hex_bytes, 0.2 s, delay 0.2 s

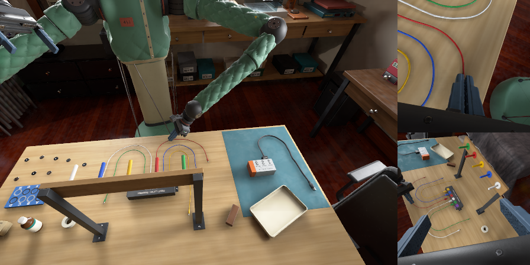R -472 235 540, 62 63 -46, -24 -41 -88, 110. L -153 757 643, -61 76 -21, -33 0 94, 2. Camera 1533, 0 74 67, 100 1 0

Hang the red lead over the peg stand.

7FD80380380080080000088C7A3764800800801F4A
